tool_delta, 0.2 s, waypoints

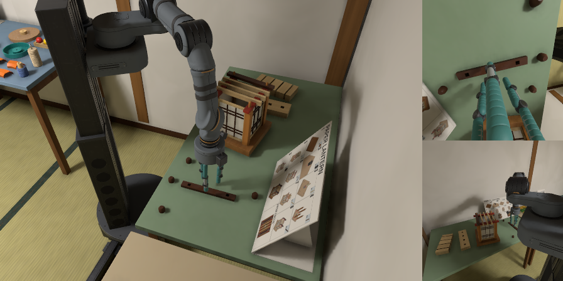R -3 944 784, -1 100 0, -98 -1 -19, 52. Base. Camera 999, 0 69 73, 100 0 0

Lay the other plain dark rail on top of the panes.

R500500509500500500500 B500500500
